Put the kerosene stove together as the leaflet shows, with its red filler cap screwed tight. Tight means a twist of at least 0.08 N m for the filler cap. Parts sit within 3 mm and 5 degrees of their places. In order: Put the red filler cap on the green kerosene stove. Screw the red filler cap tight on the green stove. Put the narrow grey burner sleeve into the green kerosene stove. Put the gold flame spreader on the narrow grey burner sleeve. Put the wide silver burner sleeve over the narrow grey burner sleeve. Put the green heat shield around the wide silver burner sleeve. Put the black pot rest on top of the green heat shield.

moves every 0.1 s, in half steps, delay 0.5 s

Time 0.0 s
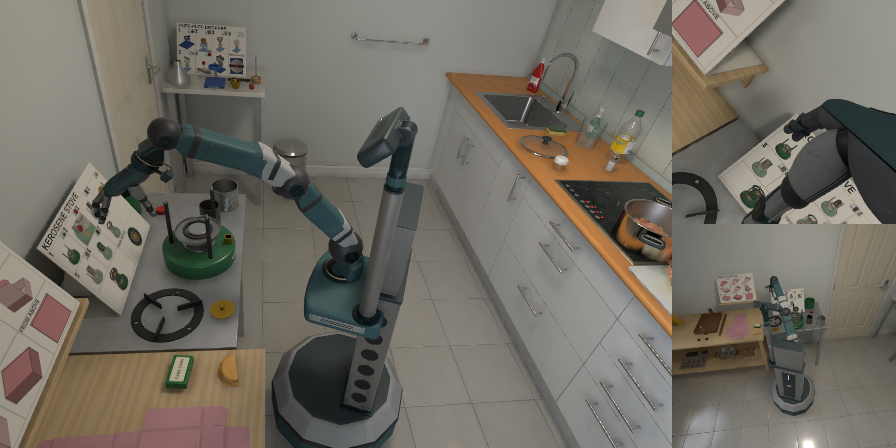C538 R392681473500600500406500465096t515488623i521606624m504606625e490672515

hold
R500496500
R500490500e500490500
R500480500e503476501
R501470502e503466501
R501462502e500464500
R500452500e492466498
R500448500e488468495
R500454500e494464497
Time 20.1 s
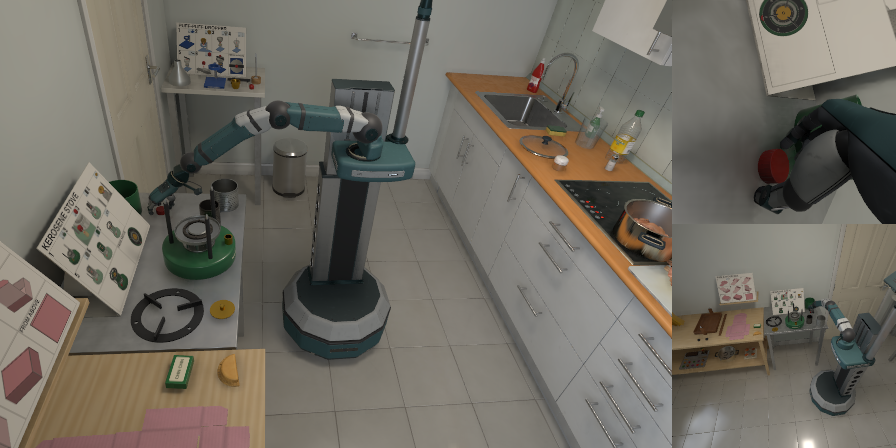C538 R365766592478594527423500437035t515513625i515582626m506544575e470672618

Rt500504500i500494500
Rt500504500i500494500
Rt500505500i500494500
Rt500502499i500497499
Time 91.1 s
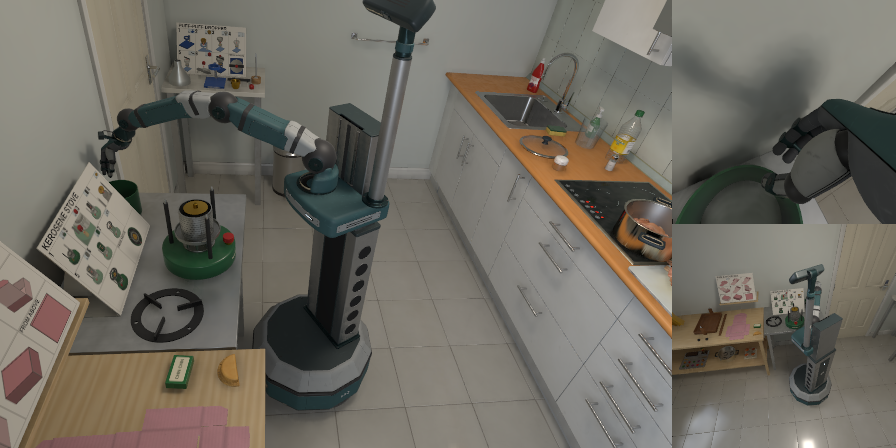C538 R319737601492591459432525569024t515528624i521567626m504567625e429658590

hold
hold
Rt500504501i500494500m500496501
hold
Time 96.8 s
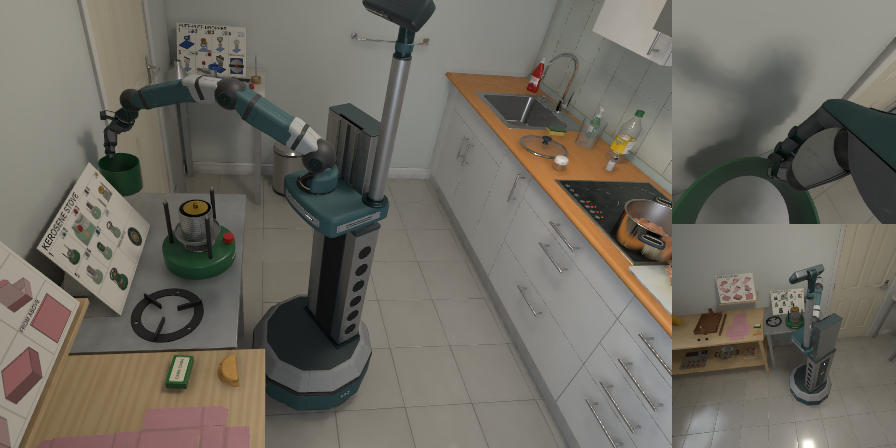C538 R324717605490591459434525571000t515540624i521551625m504554624e436643591

R562430460498496497500
R559444438498492497500
R554460421499488498500
R550474411499486498500
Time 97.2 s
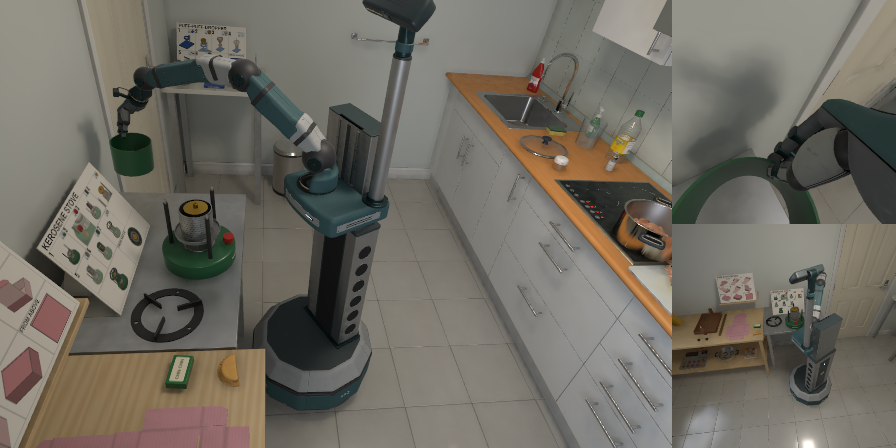C538 R335700613487591460438524574000t515540624i521551625m504554624e447628593

R546486404500484496500
R544494401500482496500
R545498402498482497500
R550498402499482498500
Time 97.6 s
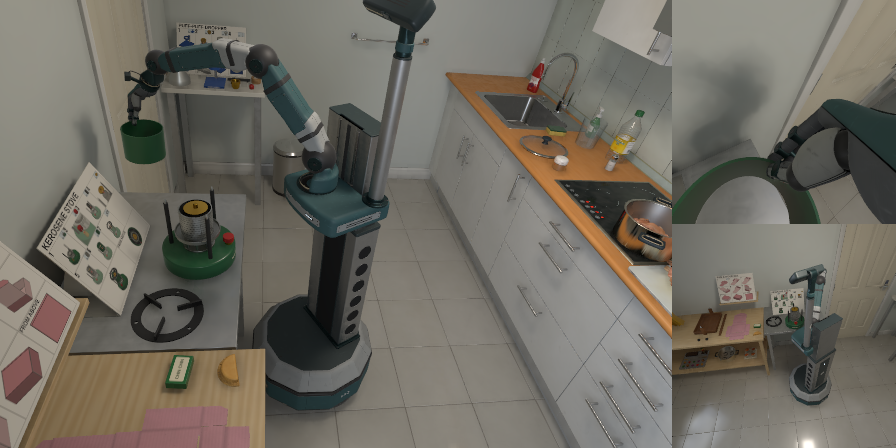C538 R349685606488591459436525573000t515540624i521551625m504554624e461616588

R554498405499482498500
R557498407498480497500
R561500410500480496500
R565500412499480498500
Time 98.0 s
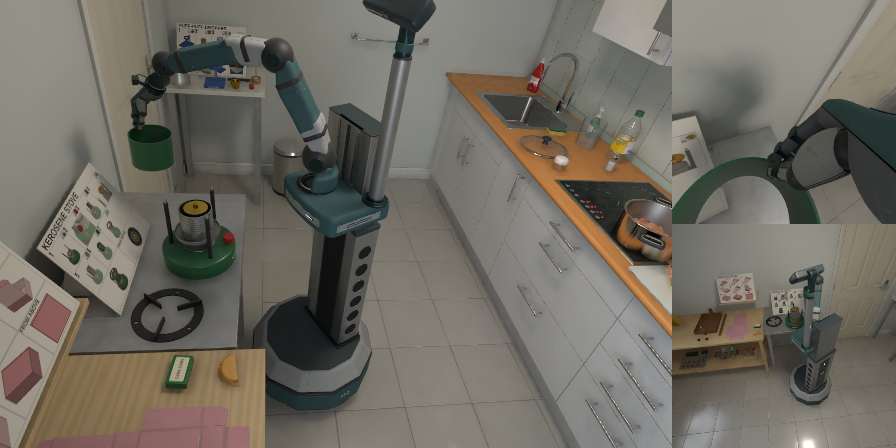C538 R360681587494591459429525565000t515540624i521551625m504554624e473608581

R570500413499480498500
R573502419498480497500
R571504427498482497500
R564508438499484498500
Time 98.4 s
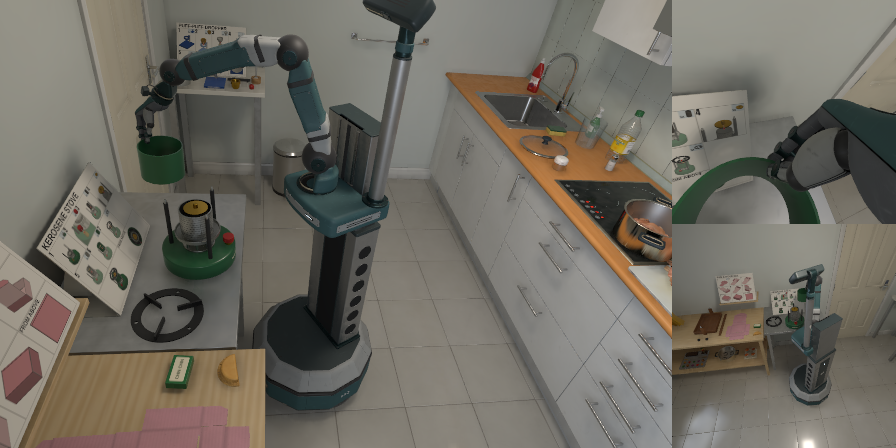C538 R373681568500591458421525555000t515540624i521551625m504554624e483604577

R546510455499488498500
R527510471499492498500
R511506482
hold
